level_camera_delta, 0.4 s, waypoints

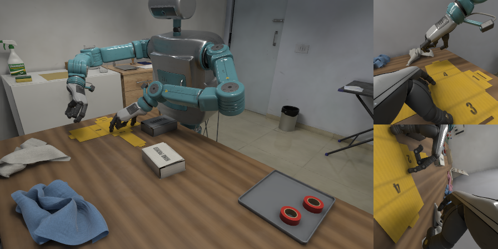R -422 341 771, -37 84 -40, 70 -3 -72, 30, tips 16 16 107, 16 79 108, 6 44 74. L -256 393 848, -37 84 39, 73 0 69, 55, tips 15 1 124, 15 -95 125, 6 -44 74. Base. Camera 408, 1 40 91, 100 -3 0

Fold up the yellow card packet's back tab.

R493543493512499486499t499500500i500500500m500500500 L500501500500500500501t499501500i500500500m500500500 B500500500
